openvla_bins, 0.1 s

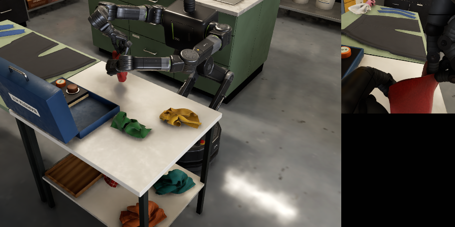R -265 -328 1779, -3 79 61, 87 -28 40, 0, tips 14 39 125, 21 46 124, 7 51 126, -10 43 56, -22 41 51. L -273 -237 1790, 15 14 98, 97 18 -18, 39, tips 15 -20 124, 24 -73 125, 6 -73 125, -10 -40 66, -21 -39 59. Base. Camera 1044, 3 -79 -61

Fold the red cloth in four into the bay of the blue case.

128 128 128 128 128 128 0 128 128 128 128 128 128 128 128 128 128 128 128 128 128 128 128 128 128 128 128 128 81 128 127 128 128 129 128 128 129 128 128 128 128 128 128 128 128 128 128
